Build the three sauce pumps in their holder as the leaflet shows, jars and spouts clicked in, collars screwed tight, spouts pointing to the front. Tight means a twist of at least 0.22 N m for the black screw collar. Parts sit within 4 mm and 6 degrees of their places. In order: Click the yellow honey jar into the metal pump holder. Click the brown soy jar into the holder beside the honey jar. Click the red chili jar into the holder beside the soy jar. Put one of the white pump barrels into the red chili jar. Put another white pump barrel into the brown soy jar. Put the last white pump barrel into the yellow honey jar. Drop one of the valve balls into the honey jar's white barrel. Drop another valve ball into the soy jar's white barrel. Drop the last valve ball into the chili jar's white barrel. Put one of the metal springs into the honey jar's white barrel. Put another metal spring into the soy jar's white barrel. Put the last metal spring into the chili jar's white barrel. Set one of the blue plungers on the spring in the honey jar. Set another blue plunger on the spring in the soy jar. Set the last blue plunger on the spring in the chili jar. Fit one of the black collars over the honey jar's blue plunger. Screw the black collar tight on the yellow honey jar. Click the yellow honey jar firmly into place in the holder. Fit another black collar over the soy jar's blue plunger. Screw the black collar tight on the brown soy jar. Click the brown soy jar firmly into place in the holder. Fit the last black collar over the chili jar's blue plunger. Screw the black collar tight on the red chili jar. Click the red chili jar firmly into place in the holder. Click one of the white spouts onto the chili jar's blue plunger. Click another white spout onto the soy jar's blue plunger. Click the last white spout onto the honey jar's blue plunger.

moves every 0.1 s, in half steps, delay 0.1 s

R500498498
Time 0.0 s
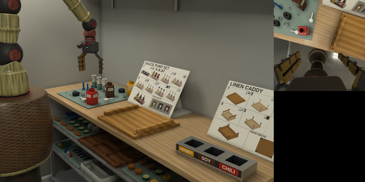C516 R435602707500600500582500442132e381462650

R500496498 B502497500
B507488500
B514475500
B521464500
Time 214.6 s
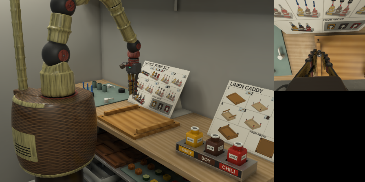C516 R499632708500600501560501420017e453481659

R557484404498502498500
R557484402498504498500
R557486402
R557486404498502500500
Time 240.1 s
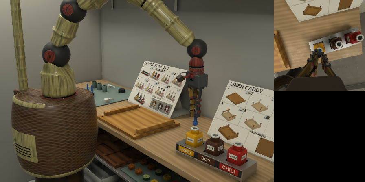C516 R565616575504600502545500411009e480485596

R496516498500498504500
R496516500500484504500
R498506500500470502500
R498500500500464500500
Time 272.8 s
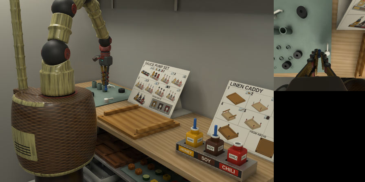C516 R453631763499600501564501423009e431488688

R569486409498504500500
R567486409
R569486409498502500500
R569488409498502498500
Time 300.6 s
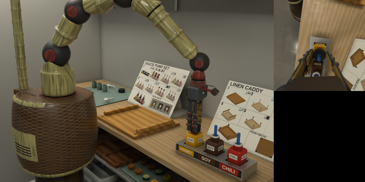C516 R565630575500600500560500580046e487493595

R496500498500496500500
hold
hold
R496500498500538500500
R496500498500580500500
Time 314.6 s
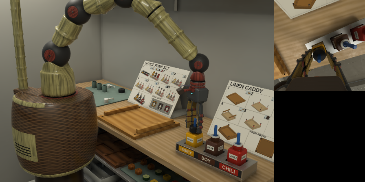C516 R565632575500600500553500415055e488494595

R498496500500398500500
R498496500500398498500
R496496500502398500500
R496496500502398500500
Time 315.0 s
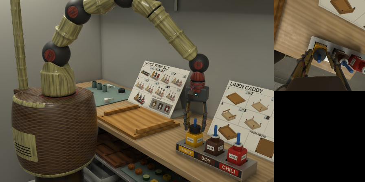C516 R565632575500600500597500474055e488494594

R498496500500398500500
R498496500500398498500
R498496500500398498500
R496496500500398500500
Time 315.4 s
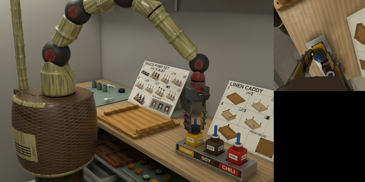C516 R565632575500600500588500547055e488494595

R496496500500420500500
R496496500500460500500
hold
hold
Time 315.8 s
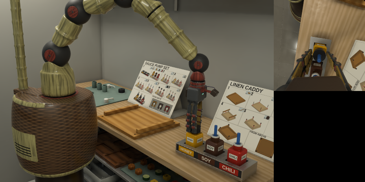C516 R565632575500600500558500582055e488494595

R498498500500500500490
hold
hold
hold
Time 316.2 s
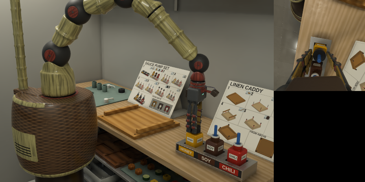C516 R565632575500600500558500582053e488494595

hold
hold
R496496500500508500500
R496496500500542500500
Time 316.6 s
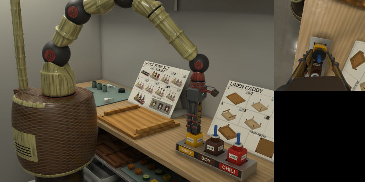C516 R565632575500600500560501580047e488494595

R496496500500580500500
R496496500500600500500
R496496500500602500500
R496496500500602500500
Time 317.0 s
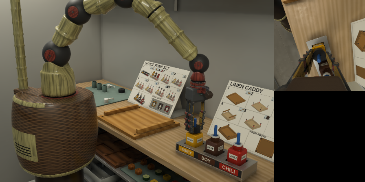C516 R565632575500600500596500528047e488494595

R496496500500602500500
R496496500500602500500
R496496500500602500500
R496496500500602500500
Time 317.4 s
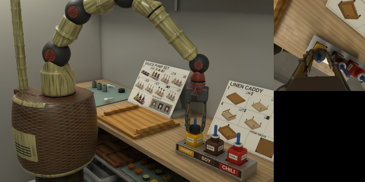C516 R565632575500600500589500455047e488494594

R496496500498604500500
R496496500498604500500
R496496500500602500500
R496496500500602500500
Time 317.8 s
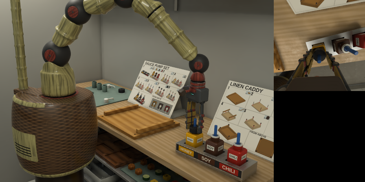C516 R565632575500600500534500406047e488494594

R496496500500602500500
R496496500500602500500
R496496500500602500500
R496496500500602500500
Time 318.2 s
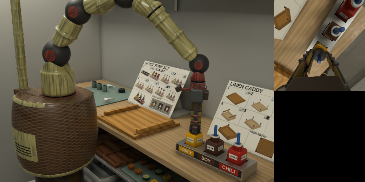C516 R565632575500600500461500408047e488494594

R496496500500602500500
R496496500498602500500
R496496500498602500500
R496496500500602500500
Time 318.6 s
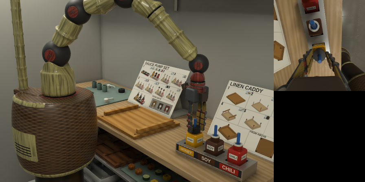C516 R565632575500600500409500459047e488494595

R496496500500604500500
R496496500500604500500
R496496500500602500500
R496496500500602500500
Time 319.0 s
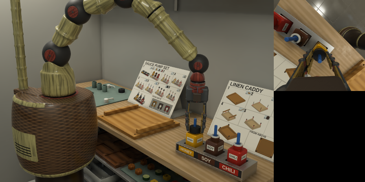C516 R565632575500600500406500533047e488494594

R496496500500596500500
R496496500500560500500
R496496500500522500500
hold
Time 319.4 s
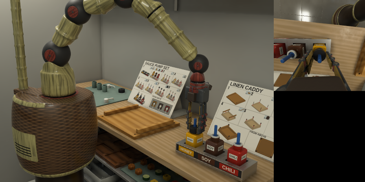C516 R565632575500600500430500572047e488494594

hold
R496496500500500500508
hold
hold
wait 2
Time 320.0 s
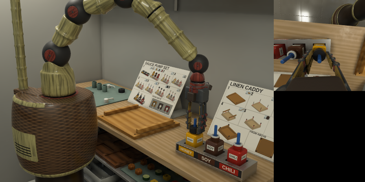C516 R565632575500600500430500572055e488494594

hold
R498496500500492500500
R498496500500458500500
R498496500500420500500
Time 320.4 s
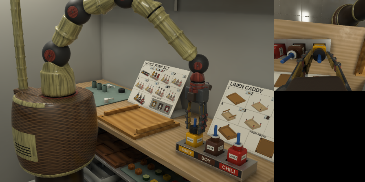C516 R565632575500600500426500568055e488494594

R496496500500402500500
R496496500500398500500
R496496500500398500500
R498496498500398500500
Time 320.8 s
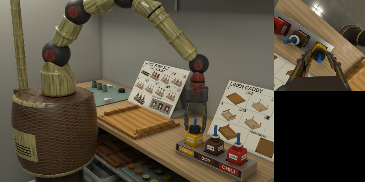C516 R565632575500600500400500503055e488494595

R498496498500398500500
R496496500502398500500
R496496500502398500500
R498496500500398500500
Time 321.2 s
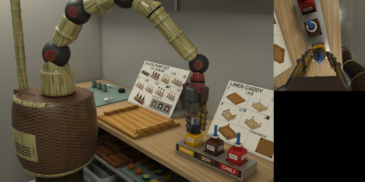C516 R565632575500600500425500434055e488494594

R498496500500398500500
R496496500500398500500
R496496498500398498500
R498496500502398498500
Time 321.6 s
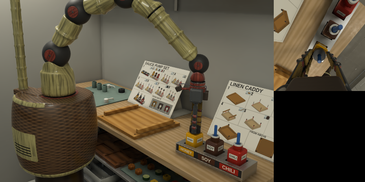C516 R565632575500600500490500401055e488494595

R498496500500398500500
R498498500500398500500
R496498500500398500500
R496496500500398500500
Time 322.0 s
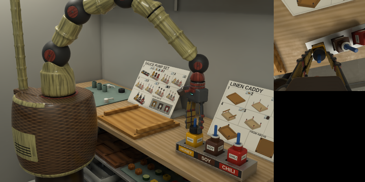C516 R565632575500600500561500420055e488494594

R496494500500398500500
R498496500500398500500
R498496500500398500500
R498496500500398500500
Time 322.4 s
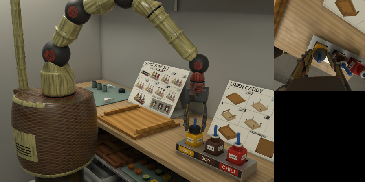C516 R565632575500600500599500483055e488494595

R498496500502398500500
R496496500502398500500
R496496500500398498500
R498496500500404498500
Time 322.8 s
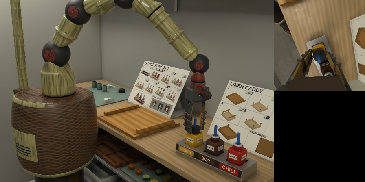C516 R565632575499600500583501555055e488494595

R496496500500440500500
R496496500500478500500
hold
hold
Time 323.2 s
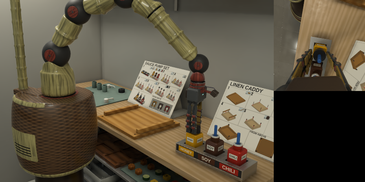C516 R565632575500600500558500581055e488494595

R496498500500500500485
hold
hold
hold
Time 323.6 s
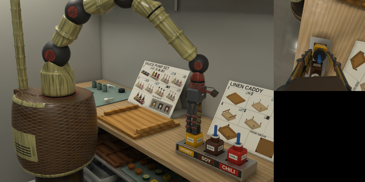C516 R565632575500600500558500581050e488494595

hold
hold
hold
R498496498500500500492
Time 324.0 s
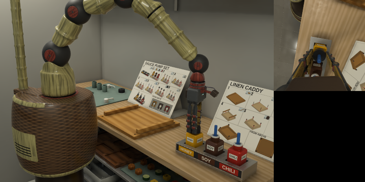C516 R565632575500600500558500581046e488494595

R498496498500508500500
R498496500500544500500
R496496500500582500500
R496496500500602500500
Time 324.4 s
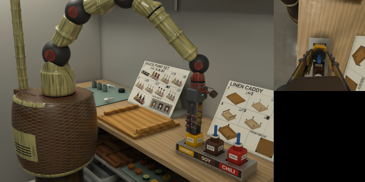C516 R565632575500600500580500560046e488494594

R496496498500604500500
R496496498500604500500
R496496498498606500500
R496496500498606502500
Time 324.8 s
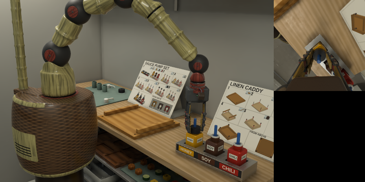C516 R565632575500600501599500487046e488494594

R496496500498606502500
R498496498500606500500
R498496498500606500500
R496496498500604500500
